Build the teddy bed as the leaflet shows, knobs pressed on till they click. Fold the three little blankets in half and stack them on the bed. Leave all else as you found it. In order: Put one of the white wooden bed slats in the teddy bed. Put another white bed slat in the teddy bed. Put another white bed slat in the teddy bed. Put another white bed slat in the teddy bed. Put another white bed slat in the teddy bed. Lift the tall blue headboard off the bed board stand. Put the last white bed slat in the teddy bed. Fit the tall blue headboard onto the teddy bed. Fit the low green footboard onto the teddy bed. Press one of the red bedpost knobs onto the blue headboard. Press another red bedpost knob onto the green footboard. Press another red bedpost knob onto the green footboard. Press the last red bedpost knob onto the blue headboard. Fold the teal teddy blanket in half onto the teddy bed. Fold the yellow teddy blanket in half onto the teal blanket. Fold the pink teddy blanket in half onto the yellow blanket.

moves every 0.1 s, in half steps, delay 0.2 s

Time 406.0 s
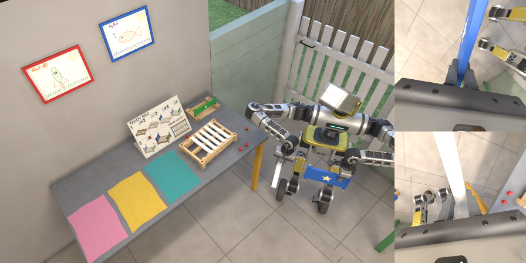C548 R591849485487599506409486539025e557791539 L662842448500600500540500592012e737787439

B540497432
B538498436
B535498441
B532498446
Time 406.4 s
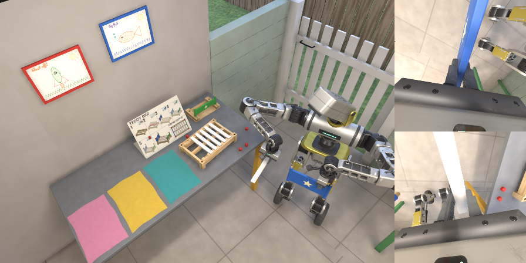C548 R572849490489599509420486558025e551791551 L633842438500600500559500581012e704787413

B529499451
B526499456
B522499462
B518500469
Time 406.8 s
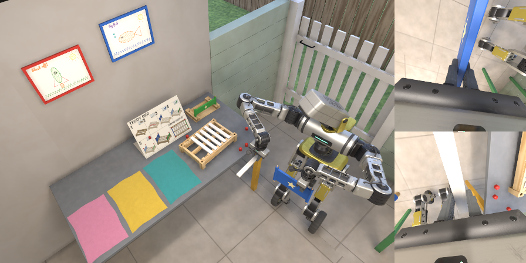C548 R559849497490599510431486570025e548791560 L611842436500600500572500570012e675787398

R500498500 B515500475
R502498498 B511500481
B507500488
R502500498 L502498500 B504500495
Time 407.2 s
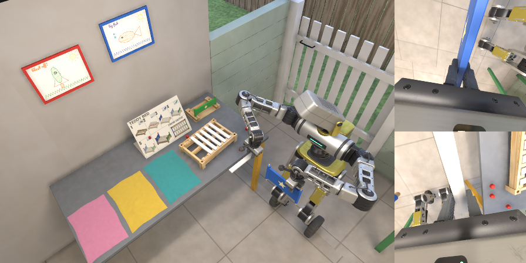C548 R552849501491599511437486577025e547791566 L598842436500600500578500563012e657787392

B508500499
B521500500
L498500498502498500500 B535500500
R494502497 B542500500
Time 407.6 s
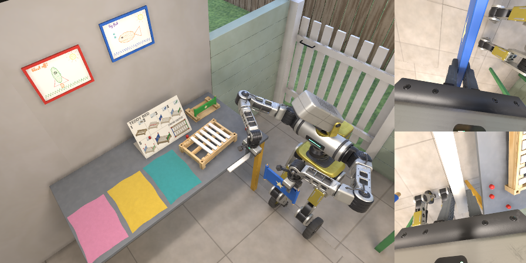C548 R550849501491599511439485578025e546791566 L595841435500600499579501562012e652787390

B538500500
B526500500
hold
B502500495
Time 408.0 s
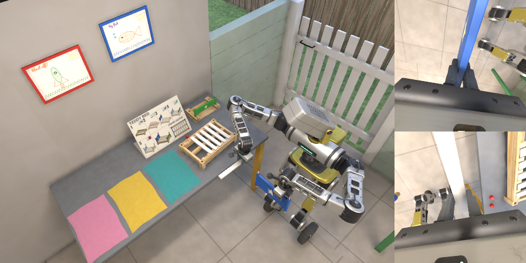C548 R536849490492599512438486577025e533791556 L581842424500600500578500563012e639787380

B503500488
B508500480
B513500473
R500500502 L498500500 B517499466
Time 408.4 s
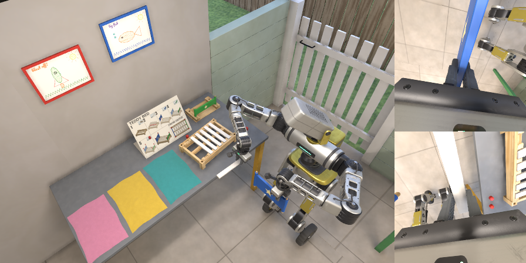C548 R534849492491599512440485579025e531791556 L578842424500600500580500561012e635787378

R500500502 B520499459
L498500502 B522499452
B525499446
L500498502 B528499441
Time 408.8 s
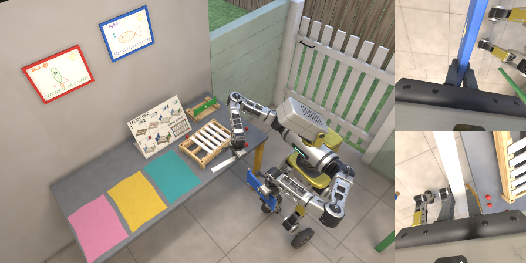C548 R528849500493599513450486585025e532791563 L564842428500600500586500551012e617787376

L498498502500502500500 B530498437
B531498432
R500500502 B533498428
B535498425
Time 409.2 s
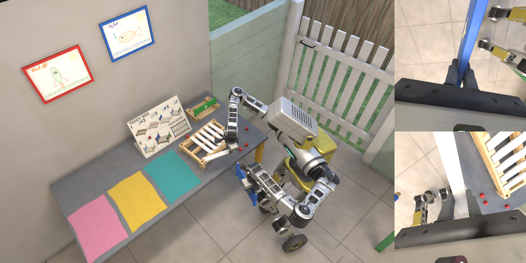C548 R520849514495599514467485593025e537791576 L542842437500600500594500533012e585787376

B536497423
B537497421
R501500502 B538497419
B538497419
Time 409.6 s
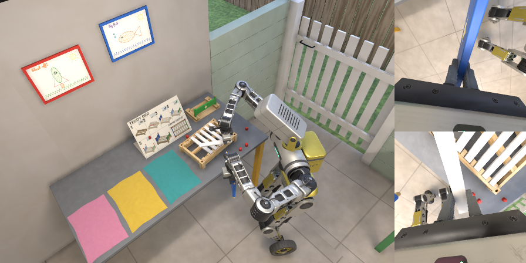C548 R515849534499599514490485598025e545791590 L518842454500600500599500510012e547787384

B537497419
B537497420
B536498422
B535498424
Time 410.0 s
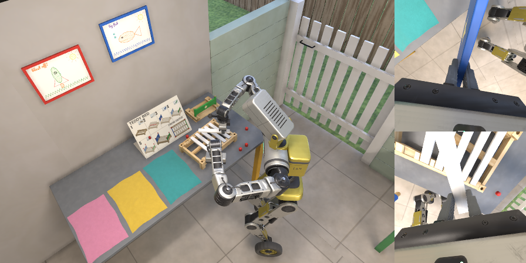C548 R515849557502599514515486598025e558791603 L498842478500600500599500485012e508787403

B534498427
B532498431
B530498436
B528498440
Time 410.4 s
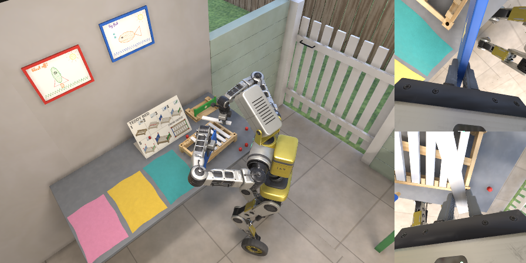C548 R520849576506599513537486592025e572791612 L484842504500600499593500462012e476787430

B525499445
B522499451
L501498498 B520499458
B517499465
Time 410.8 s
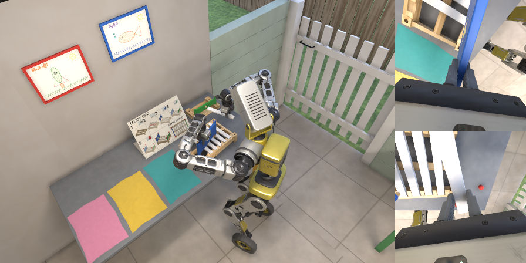C548 R526849591508599512553486584025e585791616 L479842526500600499584500446012e457787455

R498500499 B513500471
L501498498 B510500478
B507500486
L499498497 B503500494
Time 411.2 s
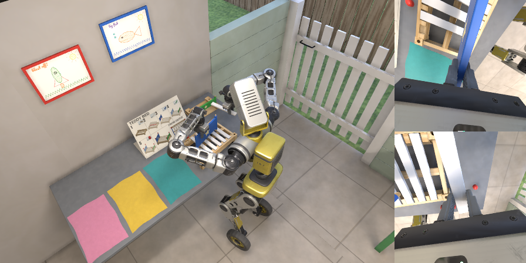C548 R531849598509599511561486578025e593791617 L477842539500600499578500438012e447787473

hold
L501498498
hold
hold
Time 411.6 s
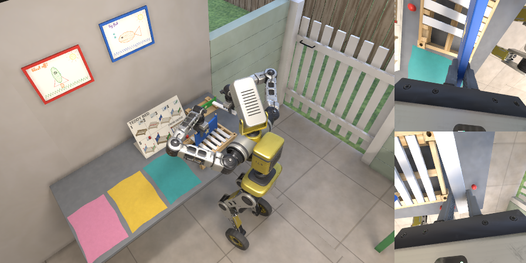C548 R532849600509599511563486577025e595791618 L477842541500600500577500436012e445787476

L500500500 B502500500
B510500500
B520500500
B523500500
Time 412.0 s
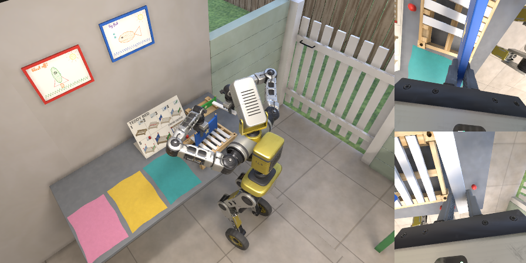C548 R532849600509599511563485577025e595791618 L477842541500600500577500436012e445787476

B515500500
hold
hold
hold
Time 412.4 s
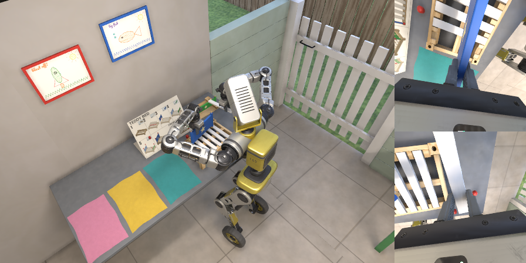C548 R525850605510599511563485577025e588791623 L470842546500600499577499436012e439788481

hold
hold
hold
R496502492 L497500497500496500500
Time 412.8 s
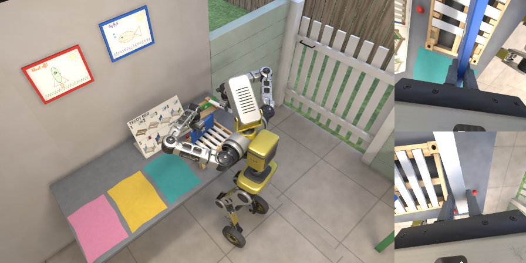C548 R526849605509599511563485577025e589791623 L471842546500600500577500436012e439787481

R491504484 L494500492500492500500
R485504474500502500500 L490498486500486500500
R480506464499504502500 L487498481500482500500
R472510451 L483498475501476498500
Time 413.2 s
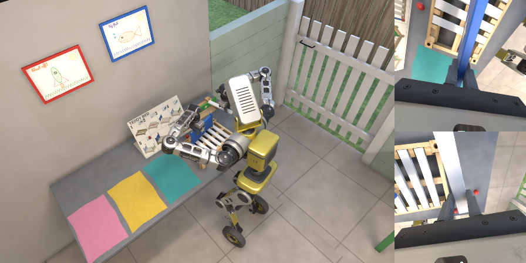C548 R525850602510599511563485576025e587791623 L470842544499600499580500440012e439787480

R467512441497504501500 L480496470503472499500
R465514435497504503500 L479496468502470501500
R461514434497504503500e430486489 L479496468500468500500
R460516436497504501500 L477496469500468500500
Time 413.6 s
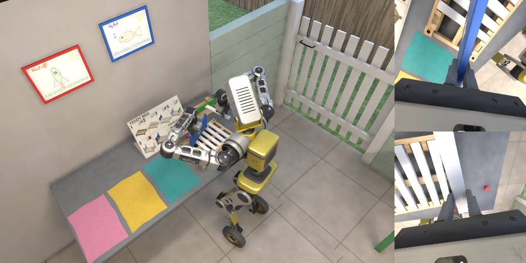C548 R518852591509599510565487575025e576789623 L466842539500600500590500457012e437788474

R458518437499504502500 L477498467500468500500
R455520439499504504500 L477498467500468500500
R454522441 L477496467500468500500
R454524441499502502500 L477496467500468500500e503498459
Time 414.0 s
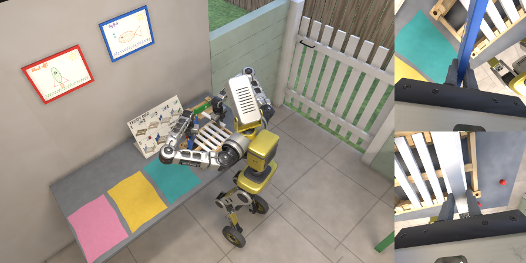C548 R509856576508599509568488573025e559787620 L461841531500600499598500481012e437788465

R454524441499502502500 L479496468503468499500e504500455
R454522442499502502500 L479496468503468499500e505504460
R454522442499502504500 L477496467500470500500e505504460
R454522442499502504500 L477498469500470500500
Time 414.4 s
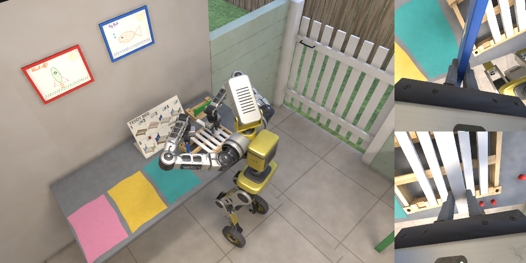C548 R499862563507599508569489571025e542789613 L456841524500600500600500506012e437789455

R456522443497502501500e442512453 L479498470500468500500
R454522442499502502500 L479496468500468500500
R456524443499502502500 L477496467502468501500
R457522446499502502500 L477498467502468501500
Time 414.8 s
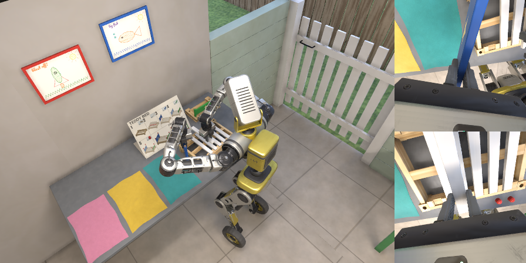C548 R489867550506600507570491570025e528791603 L451840517500600500595500530012e439790447

R461522451499502502500 L479498470500470500500
R472524463 L479496470500470500500
R482530477499502502500 L479496470499470502500
R491534489 L483498475501474503500
